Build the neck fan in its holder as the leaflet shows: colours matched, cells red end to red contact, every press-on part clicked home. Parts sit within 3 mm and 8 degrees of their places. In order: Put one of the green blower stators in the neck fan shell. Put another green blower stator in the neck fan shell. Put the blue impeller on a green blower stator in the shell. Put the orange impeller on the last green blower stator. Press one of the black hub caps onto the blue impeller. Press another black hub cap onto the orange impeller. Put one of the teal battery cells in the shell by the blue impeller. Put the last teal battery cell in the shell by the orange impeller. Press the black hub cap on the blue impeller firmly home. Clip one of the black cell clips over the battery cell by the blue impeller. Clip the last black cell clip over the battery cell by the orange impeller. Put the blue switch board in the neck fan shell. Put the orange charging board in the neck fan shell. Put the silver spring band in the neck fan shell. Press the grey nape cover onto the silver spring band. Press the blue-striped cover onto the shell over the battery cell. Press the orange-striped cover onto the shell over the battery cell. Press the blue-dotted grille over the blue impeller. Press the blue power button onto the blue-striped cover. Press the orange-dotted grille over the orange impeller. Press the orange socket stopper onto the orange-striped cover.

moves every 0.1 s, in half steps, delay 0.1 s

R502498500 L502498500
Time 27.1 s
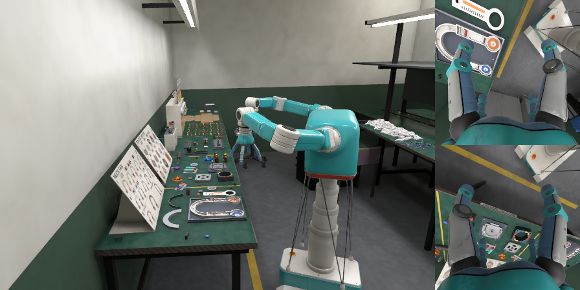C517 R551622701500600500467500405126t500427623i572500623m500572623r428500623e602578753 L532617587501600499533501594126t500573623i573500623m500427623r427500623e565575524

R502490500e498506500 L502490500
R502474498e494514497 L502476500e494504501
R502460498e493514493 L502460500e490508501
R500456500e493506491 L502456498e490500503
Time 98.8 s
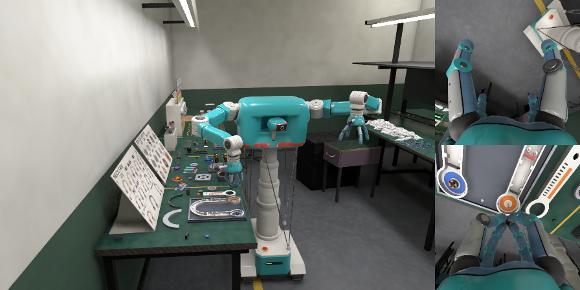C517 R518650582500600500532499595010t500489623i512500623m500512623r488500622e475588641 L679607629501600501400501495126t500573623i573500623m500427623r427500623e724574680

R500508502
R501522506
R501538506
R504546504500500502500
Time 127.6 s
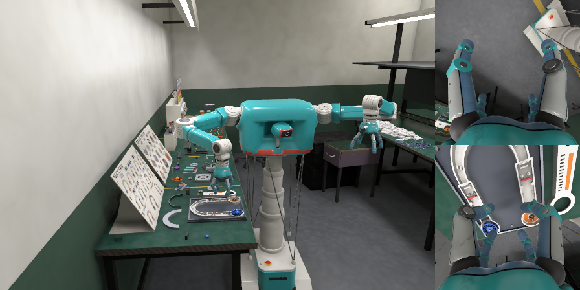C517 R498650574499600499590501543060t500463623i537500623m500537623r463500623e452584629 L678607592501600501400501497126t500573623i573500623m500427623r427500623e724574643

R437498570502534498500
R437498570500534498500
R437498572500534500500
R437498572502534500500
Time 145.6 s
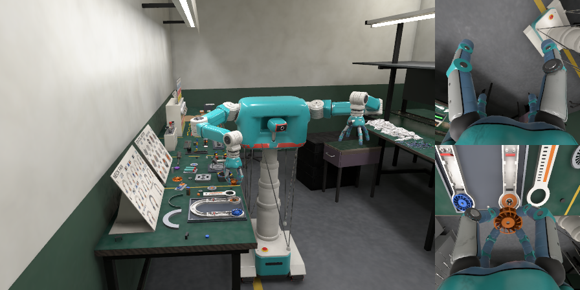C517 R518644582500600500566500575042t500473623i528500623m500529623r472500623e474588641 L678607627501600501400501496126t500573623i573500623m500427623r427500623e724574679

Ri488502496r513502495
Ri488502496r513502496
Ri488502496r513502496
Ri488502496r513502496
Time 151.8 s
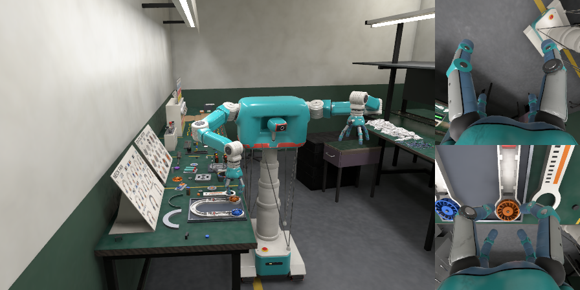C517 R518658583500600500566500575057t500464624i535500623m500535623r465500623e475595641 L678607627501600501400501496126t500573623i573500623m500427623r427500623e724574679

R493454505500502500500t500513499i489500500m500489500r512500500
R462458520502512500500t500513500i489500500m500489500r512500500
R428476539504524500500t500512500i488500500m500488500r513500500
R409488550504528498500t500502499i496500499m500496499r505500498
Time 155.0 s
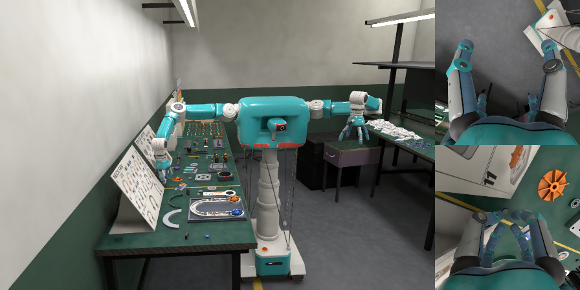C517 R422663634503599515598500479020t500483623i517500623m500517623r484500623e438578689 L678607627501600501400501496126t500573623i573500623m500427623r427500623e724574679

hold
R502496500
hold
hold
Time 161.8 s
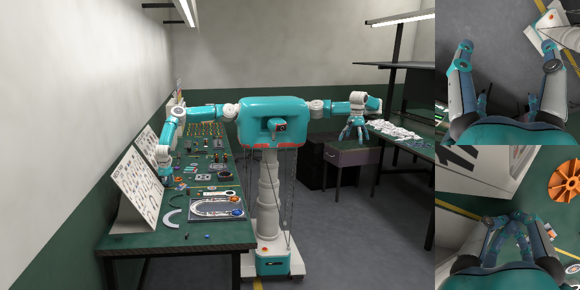C517 R425672632500599515598503479009t500493624i513500623m500515623r512500602e439584687 L678607627501600501400501496126t500573623i573500623m500427623r427500623e724574679

R519500492
R519498492
R519498492
R517498492
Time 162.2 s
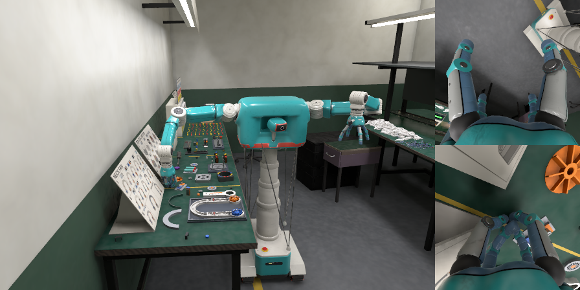C517 R430672630500599515598503479009t500493624i513500623m500515623r512500602e439584686 L678607627501600501400501496126t500573623i573500623m500427623r427500623e724574679

R513498495
R508498497
hold
R502498500
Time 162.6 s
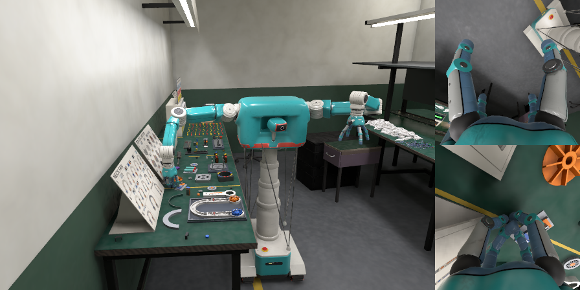C517 R431672629500599515598503479009t500493624i513500623m500515623r512500602e440584685 L678607627501600501400501496126t500573623i573500623m500427623r427500623e724574679

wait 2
Rt500498500m500501500
hold
Rm500501500
Rt500498500m500501500
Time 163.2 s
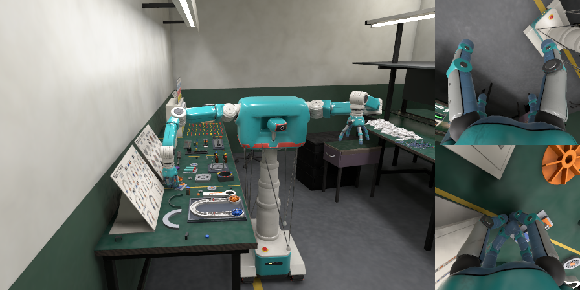C517 R431672629500599515598503479011t500491624i513500623m500516623r512500602e440584685 L678607627501600501400501496126t500573623i573500623m500427623r427500623e724574679

hold
Rt500498500
Rt500498500
Rt500498500
Rt500498500
Rt500498500
Rt500498500
Rt500498500
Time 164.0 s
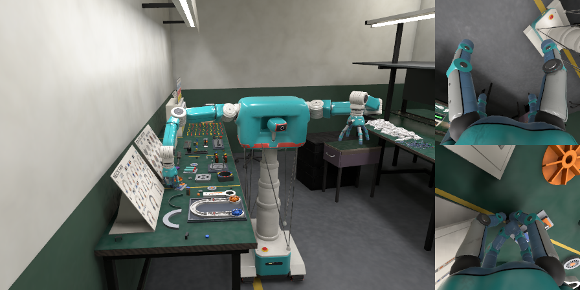C517 R431672629500599515598503479017t500486624i513500623m500516623r512500602e440584685 L678607627501600501400501496126t500573623i573500623m500427623r427500623e724574679

R500496502t500498500
R500480502t500498500
R500466502t500498500
R502472500t500498500m500501500
Rt500498500
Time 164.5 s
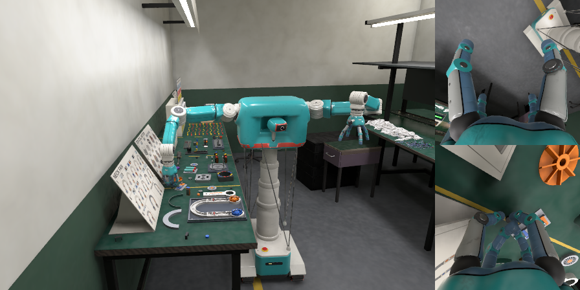C517 R431668629500599515598503479019t500484624i513500623m500517623r512500602e439582686 L678607627501600501400501496126t500573623i573500623m500427623r427500623e724574679

R500496500502500500500t500498500m500501500
Rt500498500m500501500
R500498502
hold
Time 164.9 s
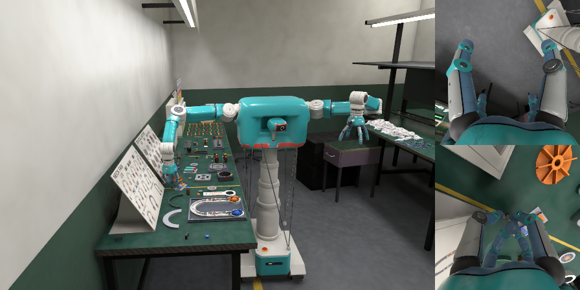C517 R431668629500599516598504479023t500481624i513500623m500518623r512500602e439582686 L678607627501600501400501496126t500573623i573500623m500427623r427500623e724574679

Rt500500499
Rt500501499
R498498502
hold
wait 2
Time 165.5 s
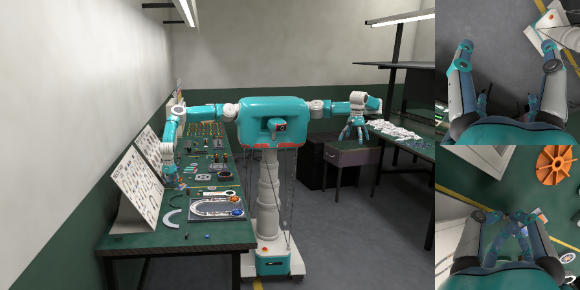C517 R431668629500599516598504479023t500482623i513500623m500518623r512500602e439582686 L678607627501600501400501496126t500573623i573500623m500427623r427500623e724574679

R502488500
R502478502
R500464502
R500458502
R500462502
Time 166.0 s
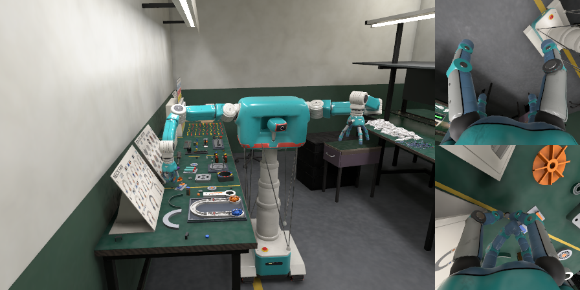C517 R431663629500599516598504479023t500482623i513500623m500518623r512500602e439578688 L678607627501600501400501496126t500573623i573500623m500427623r427500623e724574679

R500472500
R500484500
hold
hold
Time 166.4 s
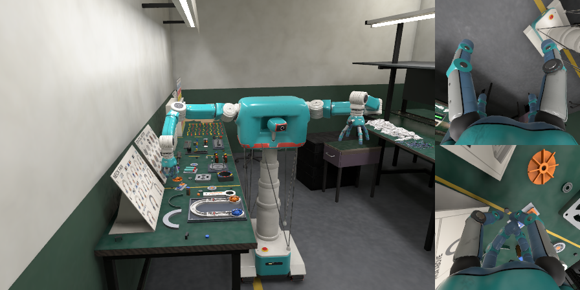C517 R431658629500599516598504479023t500482623i513500623m500518623r512500602e439577688 L678607627501600501400501496126t500573623i573500623m500427623r427500623e724574679

Ri501500500m500501500r499500501
Rt500492503i512500504m500508502r488500512
Rt500475506i537500506m500526505r453500526
Rt500457503i565500496m500542503r418500519
Rt500456498i564500487m500545498r411500499
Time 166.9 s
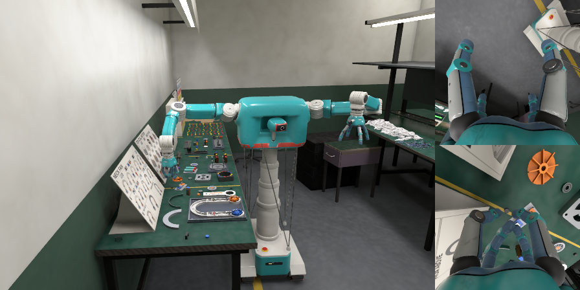C517 R431658629500599516598504479053t500466628i534500629m500532627r489500621e439577688 L678607627501600501400501496126t500573623i573500623m500427623r427500623e724574679

Rt500471495i545500483m500533495r436500487
Rt500484495i523500487
hold
Ri508500494r490500493
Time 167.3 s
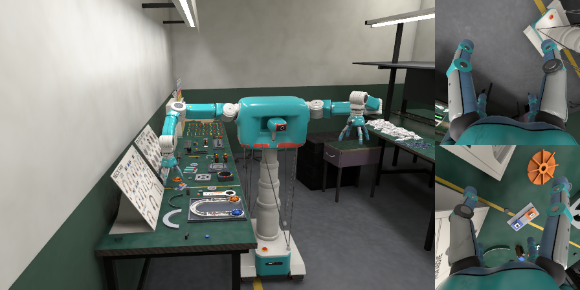C517 R431658629500599516598504479126t500427623i591500613m500572624r412500615e439577688 L678607627501600501400501496126t500573623i573500623m500427623r427500623e724574679

R500494502t500505500i506500495m500497499r492500494
R500478502t500513500m500488499r494500495
R500462502498498500500t500513500
R502462502498490500500t500510499i501500499m500490499
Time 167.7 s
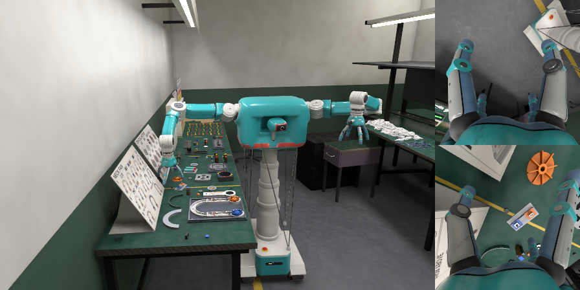C517 R431655629500599515598504479115t500436624i596500609m500564624r405500609e439575689 L678607627501600501400501496126t500573623i573500623m500427623r427500623e724574679

R502472502498480498500t500507500m500489500
R502484502498472498500t500505500m500488500
R500492502498470496500t500505500m500488500
R500496502498470496500t500505500m500488498
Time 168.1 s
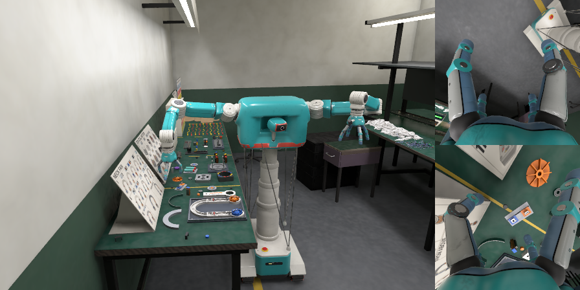C517 R431651629499599514600502495093t500445623i596500609m500551623r405500610e439572691 L678607627501600501400501496126t500573623i573500623m500427623r427500623e724574679

R500498502496468496500t500507500m500488495
R500498502496468498500t500508500m500488491
R502498502496470498500t500508500m500487490
R502498502498468496500t500508497m500488493
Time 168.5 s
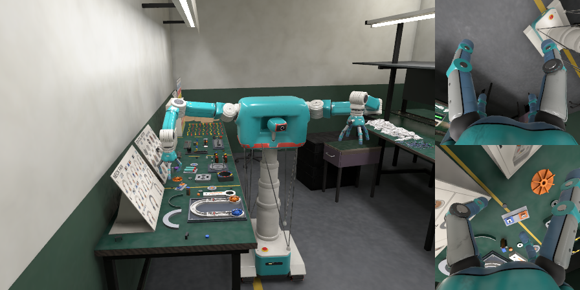C517 R431650630498599512598500518069t500453623i596500608m500536617r405500610e439572692 L678607627501600501400501496126t500573623i573500623m500427623r427500623e724574679

R500498502498468496500t500509494m500489496
R500498502496470496500t500510491m500490498
R502496502496470496500t500512491m500494500
R502496502496470496500t500510494m500495500
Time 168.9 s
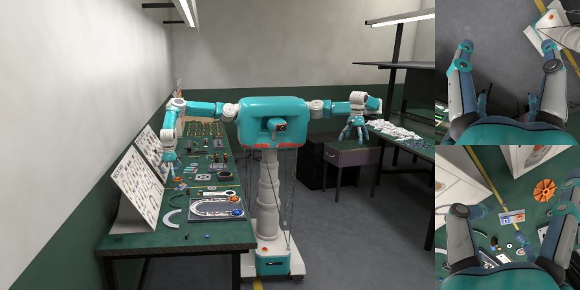C517 R431651630499600509591497540044t500465616i596500608m500523611r405500610e439571693 L678607627501600501400501496126t500573623i573500623m500427623r427500623e724574679

R502498502498468496500t500508497m500496500
R500498502498468498500t500506499
R500498502496468498500t500505500
R500498502496468498500t500505500
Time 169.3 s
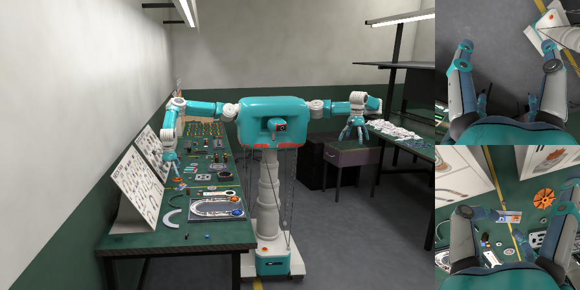C517 R432650630499600508579496561030t500476612i596500608m500519611r405500610e438570694 L678607627501600501400501496126t500573623i573500623m500427623r427500623e724574679

R502498502498470500500t500503499m500497499
R502498502498470500500t500506496i497500502m500491495r501500500
R500498502496468498500t500501499i499500500m500498499r499500499
R500496502496468498500t500505498i498500502m500494497r500500499
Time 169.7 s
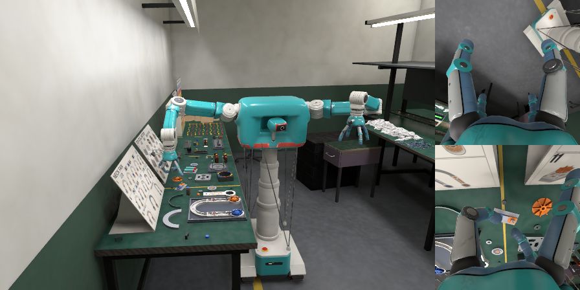C517 R432651630499600506563496578019t500481609i595500610m500514609r407500611e438569695 L678607627501600501400501496126t500573623i573500623m500427623r427500623e724574679

R502496502496468500500t500500502i502500498m500505503r498500498
R502498502496470500500
R500498502498470498500r498500498
R500498502498468498500r498500498
